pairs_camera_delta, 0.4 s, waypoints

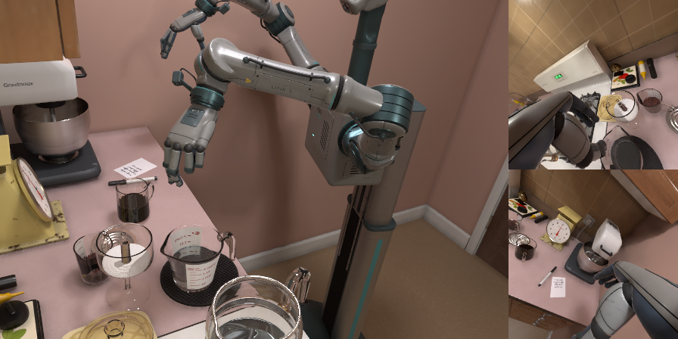R -204 -333 1259, -9 85 51, -95 7 -29, 93, tips 15 -10 122, 21 103 119, 4 105 123, -13 105 119, -28 101 98. L -139 7 835, -9 85 52, 41 -44 80, 32, tips 15 -24 122, 23 -71 123, 6 -71 123, -8 -31 78, -19 -32 70. Camera 1631, 9 -85 -51

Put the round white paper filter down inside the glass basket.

done
